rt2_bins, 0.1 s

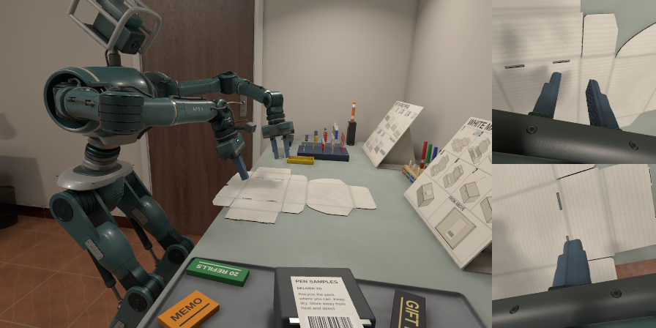R 503 -104 887, 38 7 -92, -1 -100 -8, 0. L 589 151 893, 21 -16 -96, 94 -22 25, 33. Base. Camera 699 -957 1165, -21 94 -27, 98 22 1

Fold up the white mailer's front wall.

0 112 139 128 131 128 128 254 124 116 128 125 140 125 162 128 128 128
